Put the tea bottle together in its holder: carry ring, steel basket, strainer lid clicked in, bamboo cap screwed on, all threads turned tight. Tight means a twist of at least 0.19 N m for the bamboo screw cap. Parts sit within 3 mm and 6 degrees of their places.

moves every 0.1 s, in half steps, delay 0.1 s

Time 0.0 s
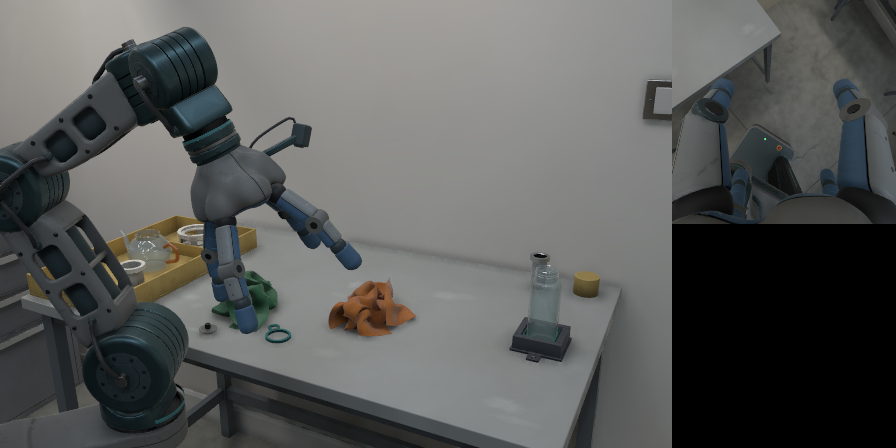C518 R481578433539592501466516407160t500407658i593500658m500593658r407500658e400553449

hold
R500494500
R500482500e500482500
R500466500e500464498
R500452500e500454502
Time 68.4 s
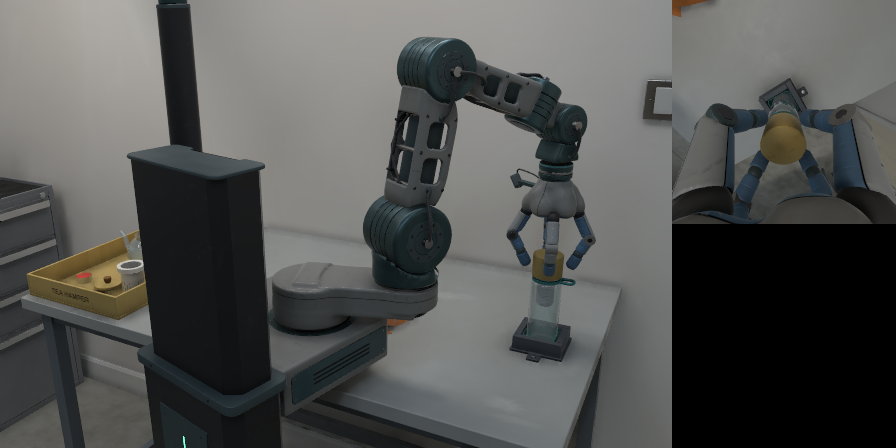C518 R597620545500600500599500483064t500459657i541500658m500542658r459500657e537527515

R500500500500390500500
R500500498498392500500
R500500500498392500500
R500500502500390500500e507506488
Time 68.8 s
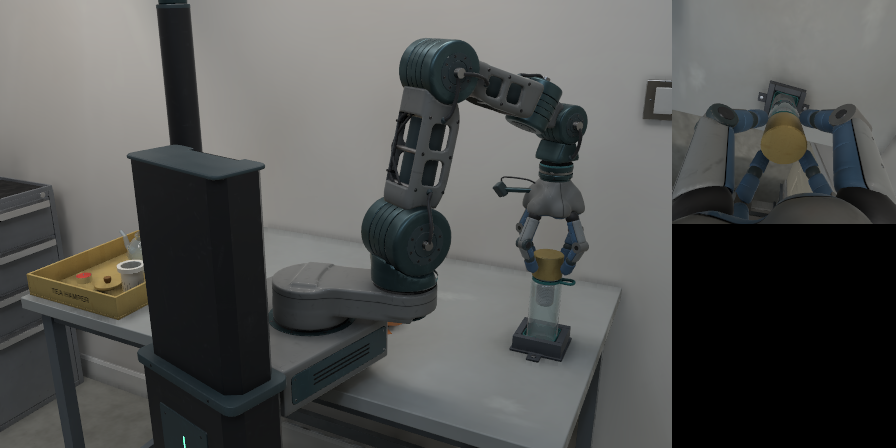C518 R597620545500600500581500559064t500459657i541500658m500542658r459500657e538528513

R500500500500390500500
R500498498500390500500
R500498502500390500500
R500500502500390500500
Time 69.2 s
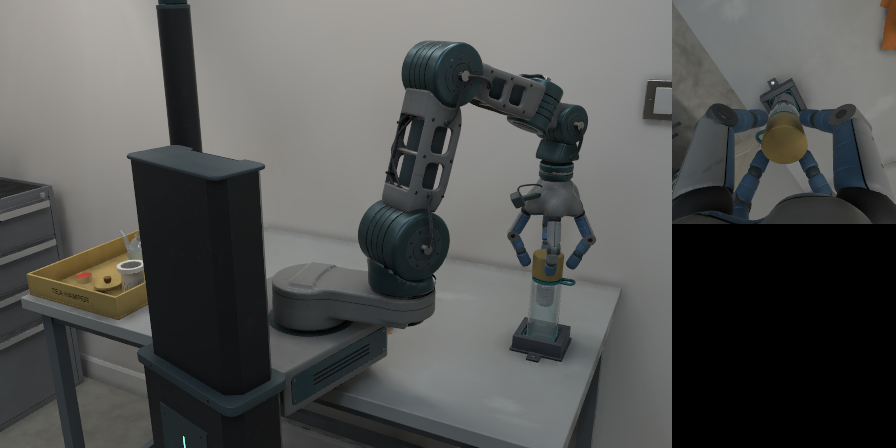C518 R598619545500600500513500599064t500459657i541500658m500542658r459500657e539528511

R500502500500392500500
R500500498500392500500
R500498500500390500500t500504500i495500500m500495500r505500500
R500500500500390498500
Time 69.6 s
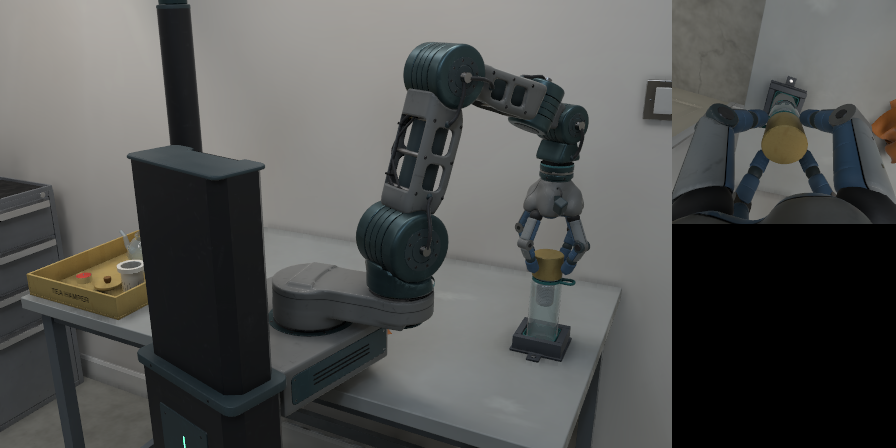C518 R598619545500600500437499578064t500459657i541500658m500541658r459500657e540529511

R498500500500398498500t500504500i495500500m500495500
R498500500500434500500t500504500i495500500m500495500r505500500
R500500500500480500500t500504500i500500499m500495500r505500500
R502500500500538500500t500501500i501500500m500495500r505500500
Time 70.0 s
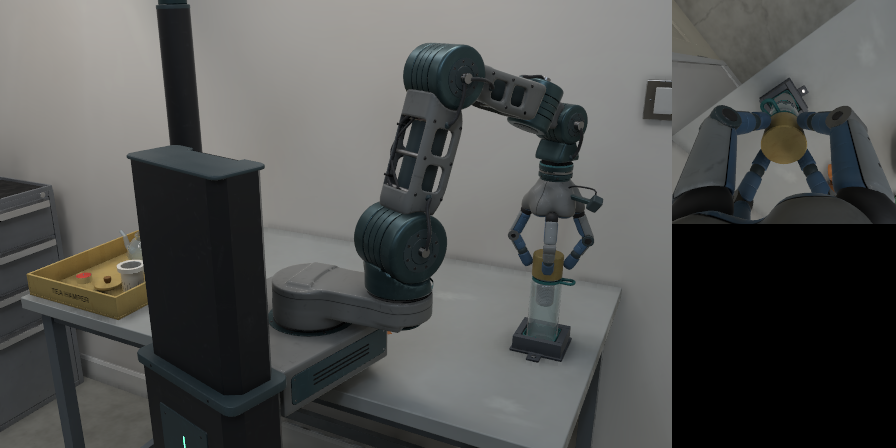C518 R597619545500600500405500530053t500464657i536500658m500536658r464500657e540529510

R500500500500584500500t500501500i495500499m500496499r504500499
R500502500500606500500t500506498i488500497m500489496r510500496e502500500
R500502500500610500500t500511496i482500494m500483493r516500494
R500500500500610500500t500511496i482500494m500483493r516500494
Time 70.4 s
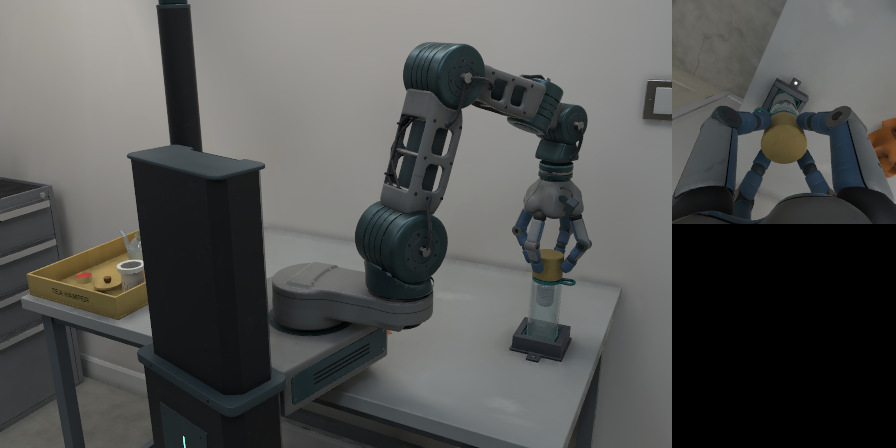C518 R597620545500600500446500584050t500465657i535500657m500534657r466500657e540529510

R500500500500612500500r516500494
R500500500500610500500
R500500500500610500500
R500500500500610500500
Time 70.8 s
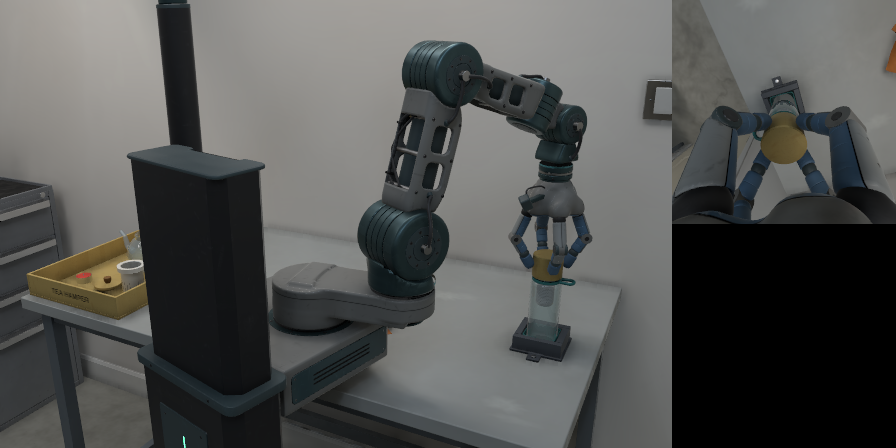C518 R597620545500600500523500597050t500465657i535500657m500534657r466500657e539528512

R500500500500610500500
R500500500500610500500
R500500500500610500500e500500502
R500500500500610500500
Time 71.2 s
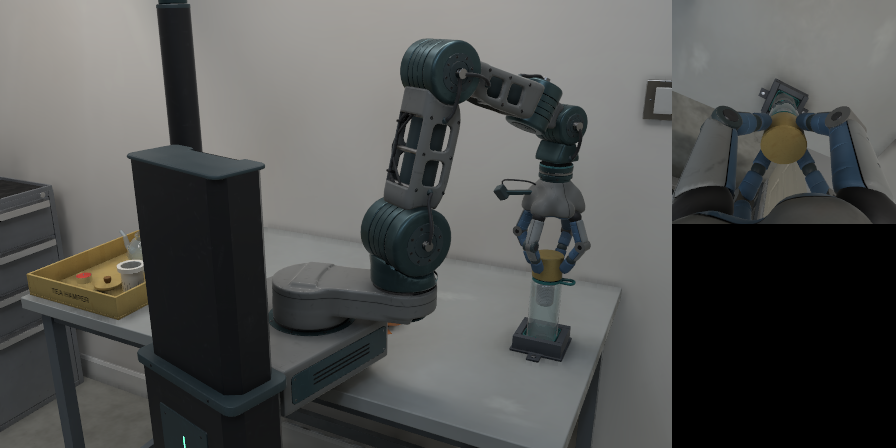C518 R598620545500600500587500550049t500465657i535500657m500534657r466500657e539528513

R500500500502610500500
R500500502502610500500
R500500500500608500500
R500500500500610500500
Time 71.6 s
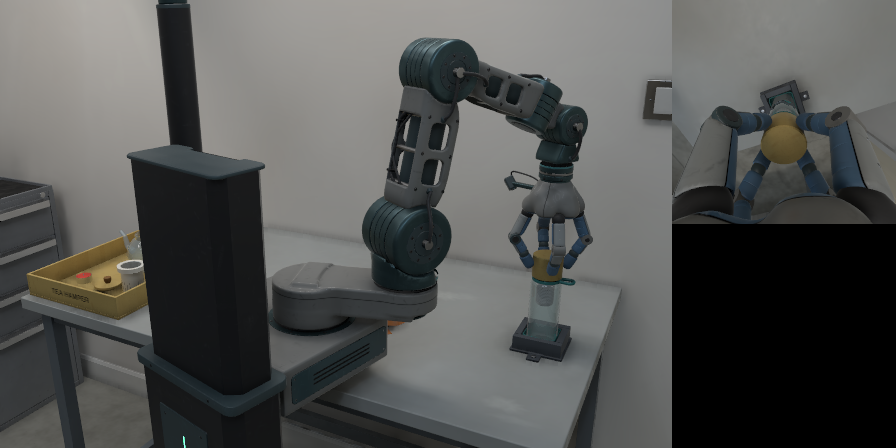C518 R598620545500600500596500473049t500465657i535500657m500534657r466500657e538527515

R500500500500610500500
R500500500500610500500
R500500500500610500500
R500500500500610500500e496500507
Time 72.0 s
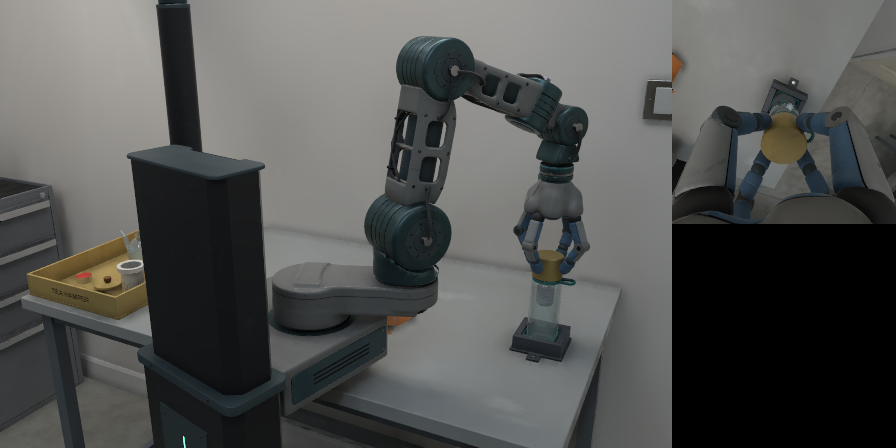C518 R597620545500600500546500411049t500465657i535500657m500534657r466500657e537527518

R500500500500610500500
R500500500500610500500
R500500502500610498500
R500500502500610498500
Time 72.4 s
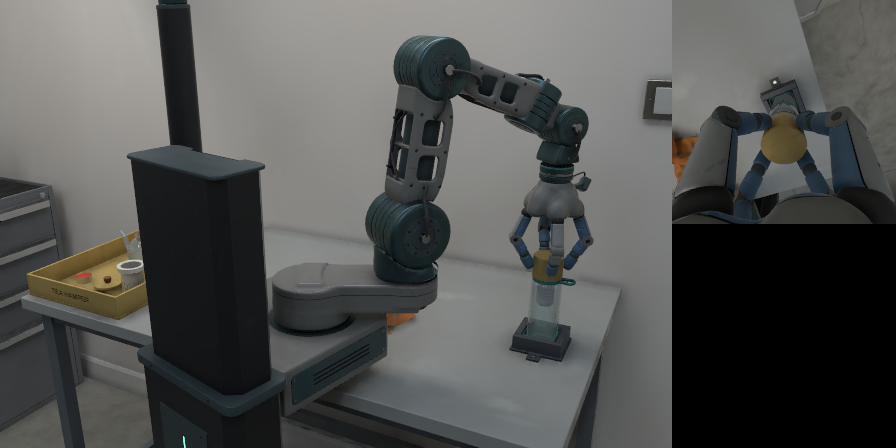C518 R597620545500600500469500405050t500465657i535500657m500534657r466500657e536527521

R500500500500604500500
R500500500500568500500
hold
hold
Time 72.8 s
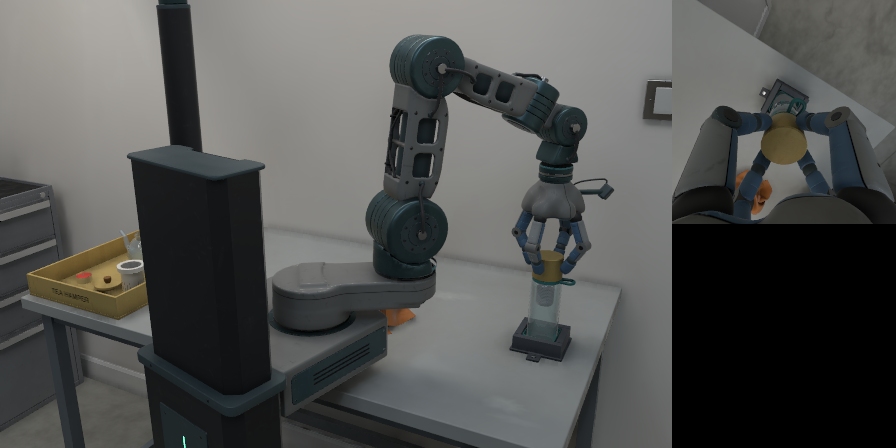C518 R597620545500600500429500430050t500465656i535500657m500535657r466500657e535527523

Rt500509497i483499494m499483494r517499494
Ri483499494m499483494r517499494
Rt500505498i491500497m499491497r509500497
Rt500501500i501500500m500501500r499500500
Rt500498500i502500500m500502500r498500500
R500500500500506500500t500496500i504500500m500504500r496500500
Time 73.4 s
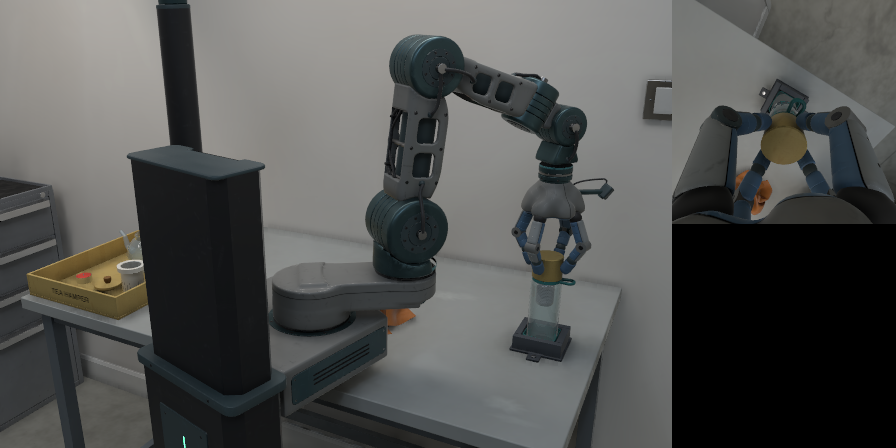C518 R597620545500600500429500429051t500465656i535500657m500535657r465500657e535527524

Rt500493500i507500500m500506500r494500500
Rt500493501m500506500r494500500
Rt500497501i504500500m500504500r496500500
hold
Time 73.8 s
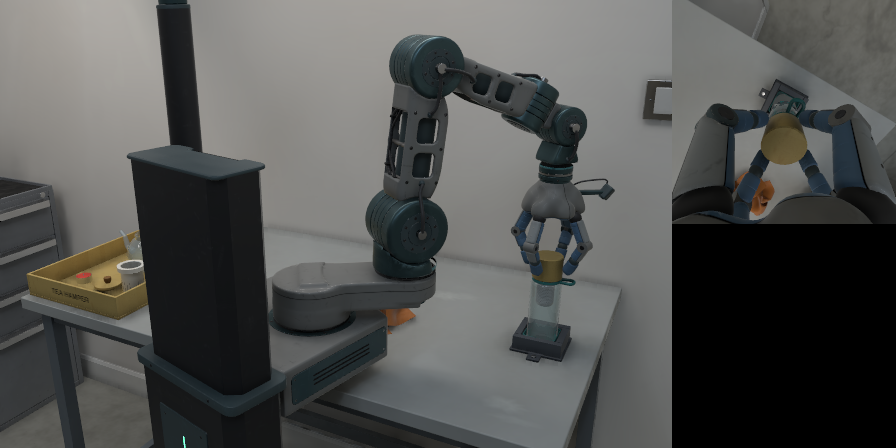C518 R597620545500600500427500431065t500458657i542500658m500542658r458500658e534527524

R500488500t500489500i511500500m500512500r488500500
R500466500t500488500i512500500r488500500e493498489
R496446499503500495500
R491432496505500486500
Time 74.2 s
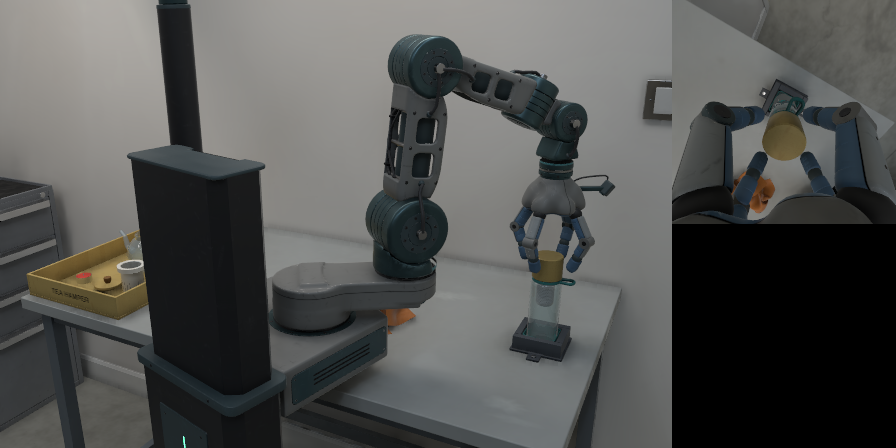C518 R597617545500600500427500431081t500450658i549500658m500550658r450500658e533526523

R482430494507500478500
R475440492510500473500
R466446486510500473500
R451444484507500478500
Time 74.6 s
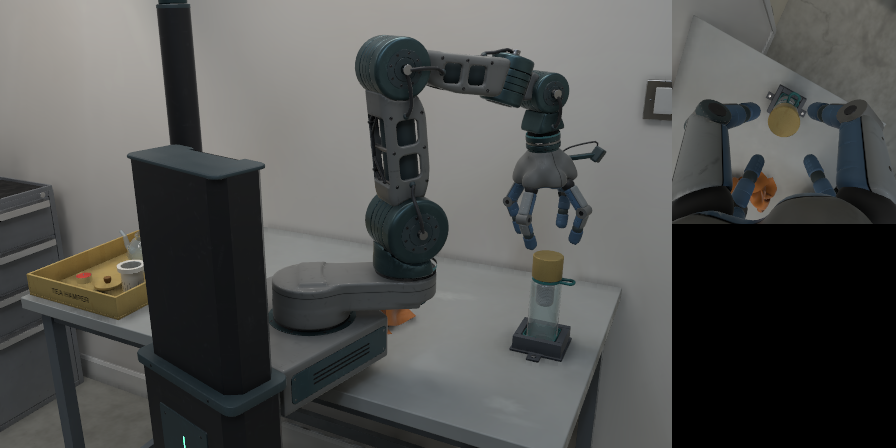C518 R594603544515599505429515432089t500446658i554500658m500554658r446500658e518527516

R435452481505500486500
R426468475e419542458
R434494475500500500500e439538464
R457522486
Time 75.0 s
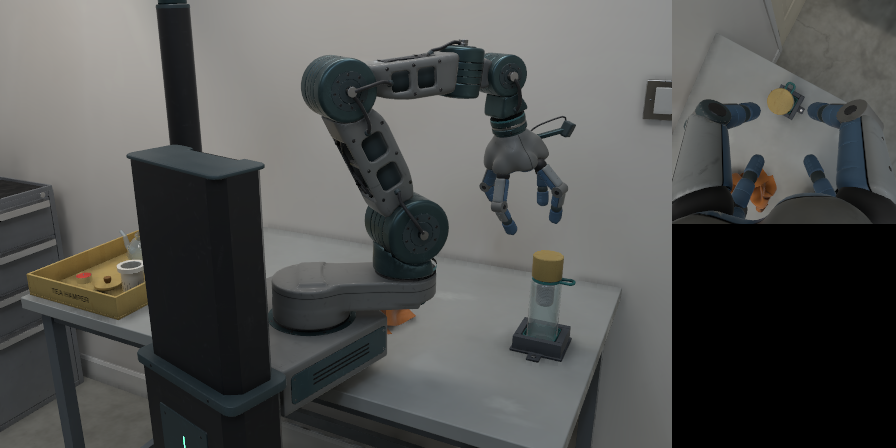C518 R580593539528596509431526433089t500446658i554500658m500554658r446500658e494537506

R480530495
R494518500
hold
R500500500500500500500
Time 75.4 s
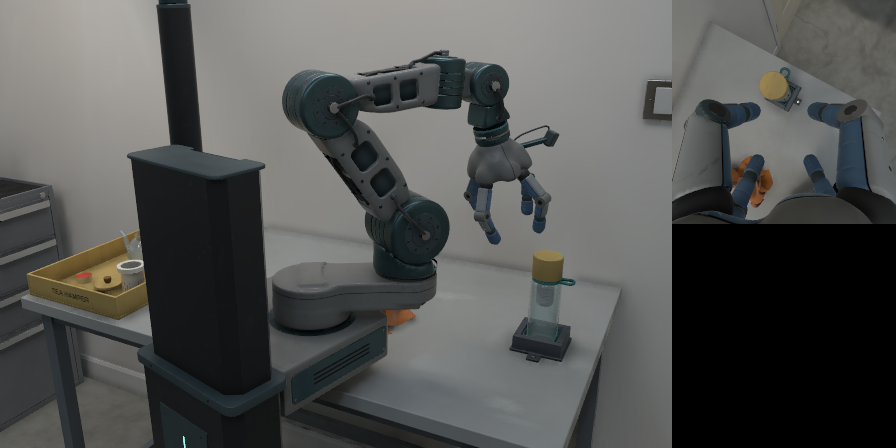C518 R576598538527596509431526432089t500446658i554500658m500554658r446500658e492538505

hold
hold
hold
hold
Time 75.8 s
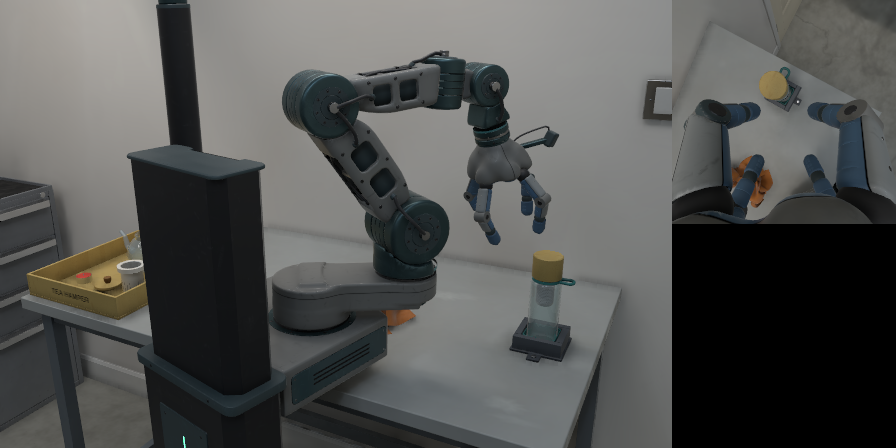C518 R576598538527596509431526432089t500446658i554500658m500554658r446500658e492538505

hold
hold
hold
hold
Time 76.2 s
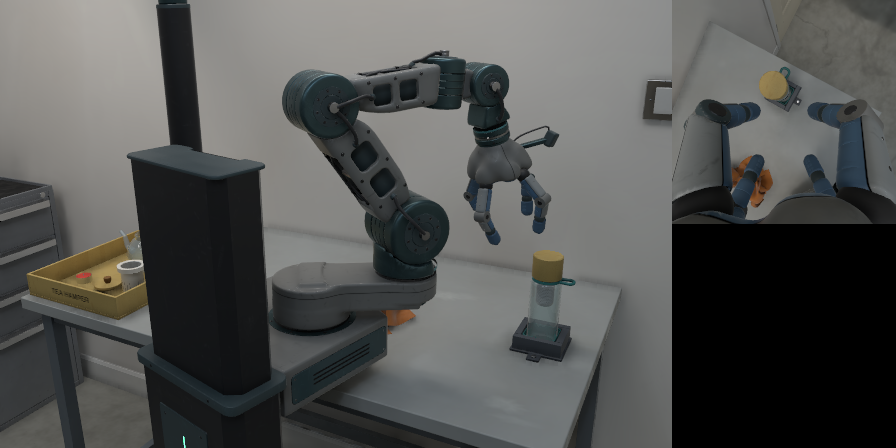C518 R576598538527596509431526432089t500446658i554500658m500554658r446500658e492538505

done
